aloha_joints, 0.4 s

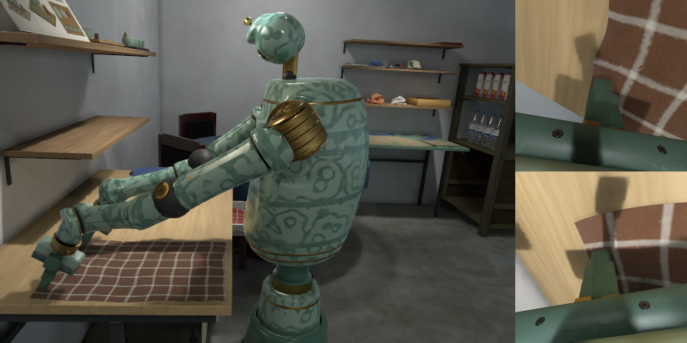R joints 53 -3 -30 33 24 -58 -50, 670 -130 816, 51 1 -86, -86 1 -51, 0. L joints 59 -2 -48 27 39 -57 -45, 669 125 816, 47 0 -88, -88 -1 -47, 0. Torso joints 388. Base. Camera 155 1053 1397, -3 -97 -26, -100 2 5
[1.024, -0.031, -0.835, 0.470, 0.681, -0.988, -0.791, 0.00, 0.918, -0.049, -0.520, 0.585, 0.421, -1.012, -0.877, 0.00, 0.388, 0.000, 0.000, 0.000]

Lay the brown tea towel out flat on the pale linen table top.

[1.029, -0.038, -0.836, 0.445, 0.682, -0.973, -0.801, 0.00, 0.924, -0.052, -0.522, 0.567, 0.422, -1.000, -0.883, 0.00, 0.388, 0.006, 0.001, 0.000]
